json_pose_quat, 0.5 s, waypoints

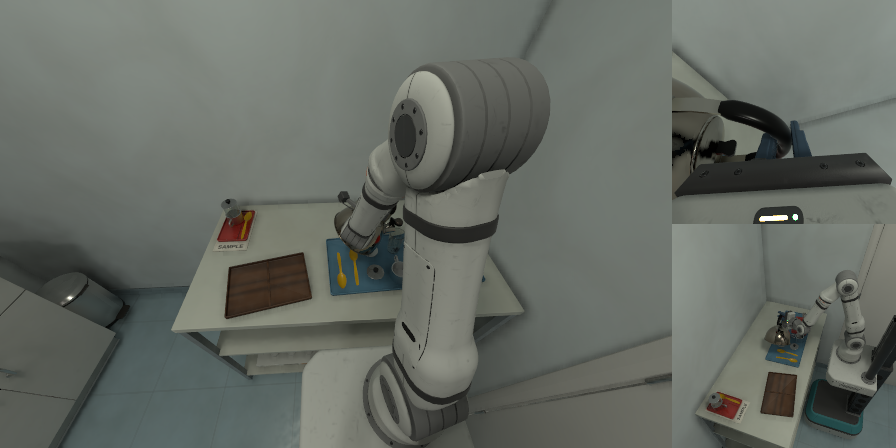R 559 -40 1128, 86 -50 -14, -2 -32 95, 18. Base. Camera 5 145 1571, 69 -4 -72, -6 -100 0
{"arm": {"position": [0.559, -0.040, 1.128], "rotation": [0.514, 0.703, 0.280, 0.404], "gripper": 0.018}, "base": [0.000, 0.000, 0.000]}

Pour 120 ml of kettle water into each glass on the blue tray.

{"arm": {"position": [0.558, -0.048, 1.132], "rotation": [0.493, 0.718, 0.264, 0.415], "gripper": 0.000}}
